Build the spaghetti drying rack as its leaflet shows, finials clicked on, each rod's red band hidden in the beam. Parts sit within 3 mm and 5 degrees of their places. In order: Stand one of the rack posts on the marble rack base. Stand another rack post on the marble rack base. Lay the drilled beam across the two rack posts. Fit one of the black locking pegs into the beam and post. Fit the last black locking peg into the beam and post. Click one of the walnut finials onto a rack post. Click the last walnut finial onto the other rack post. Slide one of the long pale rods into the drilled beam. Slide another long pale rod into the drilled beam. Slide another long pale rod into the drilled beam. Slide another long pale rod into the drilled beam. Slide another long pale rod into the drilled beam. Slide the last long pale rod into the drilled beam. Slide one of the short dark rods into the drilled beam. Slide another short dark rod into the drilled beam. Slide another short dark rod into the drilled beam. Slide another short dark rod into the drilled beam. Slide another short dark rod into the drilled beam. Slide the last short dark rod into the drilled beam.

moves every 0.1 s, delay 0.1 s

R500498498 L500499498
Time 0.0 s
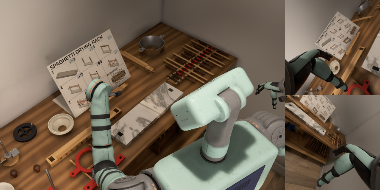C546 R631744483500600500448500585081t513490603i518589604m503590605e656736403 L450741469500600500553500415081t513510603i518411604m503410605e467743391

L502497501
L511491508502502499500e497494505
L526483518503505499500e491485511
L542477526504507499500e488475517
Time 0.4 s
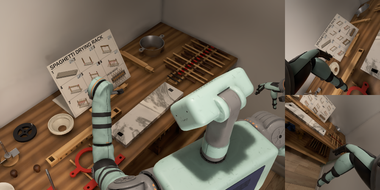C546 R631744483500600500448500585081t513490603i518589604m503590605e657736403 L456738473501600502549501413081t513510603i518411604m503410605e466740394

L553475528503507498500e485465522
L558478526500505498500e483455525
R499499499 L552485519497501498500e483447525
L538492512495494499500e484441522
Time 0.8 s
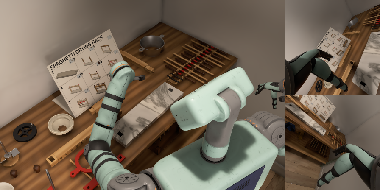C546 R631744483500600500448500585081t513490603i518589604m503590605e656736403 L479730485502600501544500410081t513510603i518411604m503410605e459721404

L517496507494486500500e487437518
L495496504495479500500e489437512
L477491502498475501500e492439507
L466485501501473501500e495445503
